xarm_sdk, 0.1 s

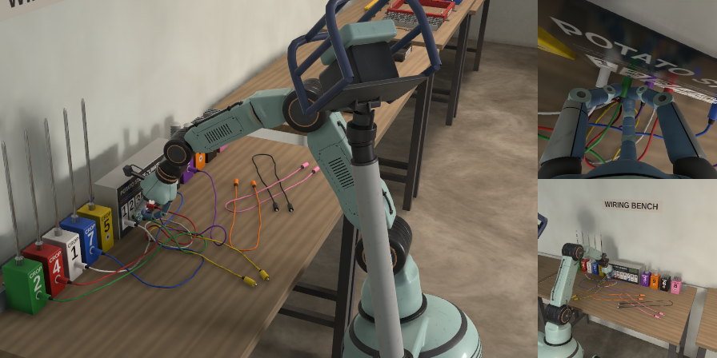R 603 29 45, 48 0 -88, -16 -98 -9, 5, tips 0 -17 145, 5 5 145, -4 6 142. Base. Camera -301 1491 1005, 32 -84 -45, -93 -37 3
arm.set_servo_cartesian([603.2, 29.2, 45.2, -174.3, -28.1, -12.2])
arm.set_gripper_position(30)
arm.move_thumb(0.0, -17.0, 145.2)
arm.move_index(5.4, 4.7, 144.8)
arm.move_middle(-4.4, 5.7, 141.7)
base.move(0.0, 0.0, 0.0)

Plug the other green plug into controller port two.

arm.set_servo_cartesian([615.9, 28.6, 44.3, -174.2, -28.5, -12.3])
arm.set_gripper_position(183)
arm.move_thumb(0.0, 12.9, 126.2)
arm.move_index(-27.2, -15.2, 111.0)
arm.move_middle(22.7, -13.3, 115.8)
base.move(0.2, 0.0, 0.0)
